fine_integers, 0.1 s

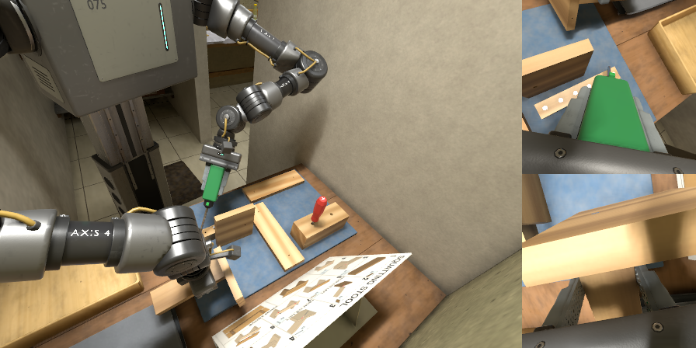R 481 -169 113, -10 22 -97, 90 -39 -18, 55. L 341 10 193, 16 -58 -80, -89 -44 14, 42. Base. Camera 712 -336 723, -38 63 -68, 81 59 9
48127,-16912,11302,-24358,-15778,-501,5482,34127,1040,19297,22602,-13273,6267,4187,0,0,0

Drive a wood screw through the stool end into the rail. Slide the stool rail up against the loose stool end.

48141,-16321,11782,-25522,-13606,-319,4485,34559,104,20499,23879,-14027,4354,3216,5,-1,-3
